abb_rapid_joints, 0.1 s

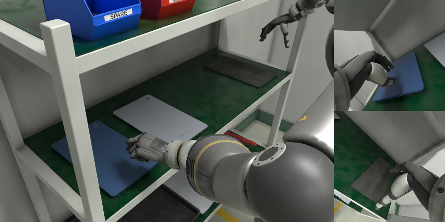R joints 61 80 -58 136 50 -70 60, 469 -272 166, 0 0 -100, 100 0 0, 81, tips 13 -10 103, 18 89 104, 3 90 105, -11 90 102, -24 88 86. L joints -9 83 -29 120 -40 -54 127, 482 411 56, 61 10 -79, -74 -28 -61, 23, tips 13 -22 105, 20 -57 105, 5 -57 105, -8 -34 56, -18 -33 50. Torso joints 264. Camera 58 773 565, 56 -61 -56, -74 -68 1
T_ROB_R: MoveAbsJ [60.9,79.6,-58.4,136.2,50.4,-70.5,60.0], vmax, fine, tool0;
T_ROB_R: g_MoveTo 80.6;
T_ROB_R: Set_thumb [12.5,-10.4,103.3];
T_ROB_R: Set_index [17.7,89.0,104.3];
T_ROB_R: Set_middle [3.3,89.6,105.3];
T_ROB_R: Set_ring [-10.5,89.9,102.2];
T_ROB_R: Set_little [-23.7,87.8,85.8];
T_ROB_L: MoveAbsJ [-8.9,83.2,-29.2,120.4,-39.6,-54.2,127.0], vmax, fine, tool0;
T_ROB_L: g_MoveTo 22.6;
T_ROB_L: Set_thumb [12.6,-21.6,104.8];
T_ROB_L: Set_index [19.9,-57.0,105.3];
T_ROB_L: Set_middle [5.1,-56.6,105.2];
T_ROB_L: Set_ring [-8.2,-33.9,55.5];
T_ROB_L: Set_little [-17.5,-33.0,49.9];
Set_torso [264.4];

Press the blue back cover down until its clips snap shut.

T_ROB_L: MoveAbsJ [-1.0,79.8,-28.2,118.9,-20.0,-51.3,112.4], vmax, fine, tool0;
T_ROB_L: g_MoveTo 22.5;
T_ROB_L: Set_thumb [12.5,-21.5,104.8];
T_ROB_L: Set_index [19.8,-57.5,104.9];
T_ROB_L: Set_middle [5.1,-56.1,105.3];
T_ROB_L: Set_ring [-8.3,-34.0,54.9];
T_ROB_L: Set_little [-18.0,-32.9,49.5];
